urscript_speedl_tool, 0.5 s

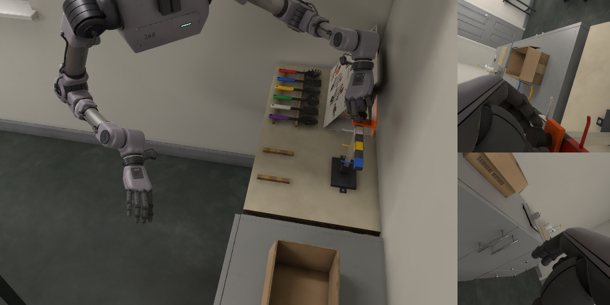R -286 1033 744, -17 85 -49, 52 -35 -78, 96, tips 15 -12 123, 26 105 124, 5 106 125, -16 106 122, -40 102 103. L 413 861 989, 38 89 -25, 59 -2 81, 24, tips 15 -27 124, 22 -66 126, 5 -67 125, -11 -40 60, -27 -38 55. Base. Camera 1148, -1 72 69, 100 1 0

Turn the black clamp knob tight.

speedl(in_tool([0.000, 0.000, 0.000, 0.00, 0.00, 0.00]), a=5) # right
rq_move(0) # right
set_thumb([0.000, 0.000, 0.000]) # right
set_index([0.000, 0.000, 0.000]) # right
set_middle([0.000, 0.000, 0.000]) # right
set_ring([0.000, 0.000, 0.000]) # right
set_little([0.000, 0.000, 0.000]) # right
speedl(in_tool([-0.003, 0.001, -0.003, 0.52, -0.02, 0.98]), a=5) # left
rq_move(229) # left
set_thumb([-0.002, 0.019, 0.006]) # left
set_index([0.000, -0.008, 0.002]) # left
set_middle([0.000, -0.010, 0.002]) # left
set_ring([0.000, -0.004, -0.005]) # left
set_little([0.000, -0.003, -0.005]) # left
set_base([0.000, 0.000, 0.000])
